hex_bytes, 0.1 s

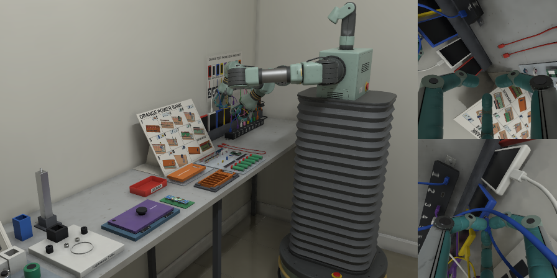R 61 506 2301, -29 95 14, -79 -32 52, 7, tips 0 -9 132, 11 5 132, -12 6 132. L 143 503 2071, -56 74 36, 62 67 -41, 29, tips 0 22 132, 20 -11 133, -19 -12 133. Base. Camera 679, 0 29 96, 100 0 0

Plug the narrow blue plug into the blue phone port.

7FF7F9813800800800F3B800800800800800800800800800800800800800800800CAF800800800800800800800800800800800800
